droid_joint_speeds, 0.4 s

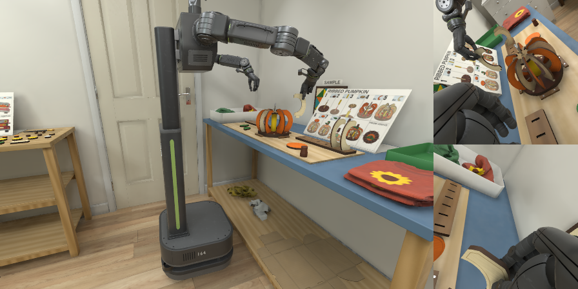R joints 77 30 -91 55 120 -53 -52, 630 -133 1018, -8 8 -99, 43 90 4, 0, tips 13 32 104, 21 44 105, 6 45 105, -9 36 47, -18 35 42. L joints 84 64 -98 105 108 -47 -40, 485 213 1061, 0 0 -100, -33 94 0, 14, tips 13 -26 105, 20 -53 105, 5 -53 105, -8 -34 56, -18 -33 50. Torso joints 862. Base. Camera -162 -1119 1088, 26 92 -28, 96 -28 -1

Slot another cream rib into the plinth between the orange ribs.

[-0.15, -0.36, -0.01, -0.37, 0.14, -0.45, -0.82, 1.00, 0.000, 0.000, 0.000, 0.000, 0.000, 0.000, 0.000, 0.000, 0.000, 0.000, 0.000, 0.000, 0.000, 0.000, 0.000, 0.01, 0.00, 0.00, 0.01, 0.00, -0.01, 0.01, 0.82, 0.000, 0.000, 0.000, 0.000, 0.000, 0.000, 0.000, 0.000, 0.000, 0.000, 0.000, 0.000, 0.000, 0.000, 0.000, -0.004, 0.000, 0.000, 0.000]
